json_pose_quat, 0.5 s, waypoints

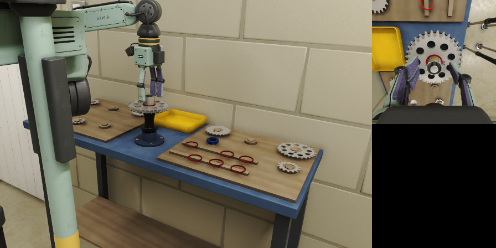R 566 10 164, 0 0 -100, -100 -1 0, 64. Base. Camera -208 -580 424, 81 47 -35, 51 -86 3
{"arm": {"position": [0.566, 0.010, 0.164], "rotation": [0.000, 0.711, -0.703, -0.001], "gripper": 0.064}, "base": [0.000, 0.000, 0.000]}

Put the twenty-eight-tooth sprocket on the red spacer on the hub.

{"arm": {"position": [0.602, -0.083, 0.158], "gripper": 0.120}}
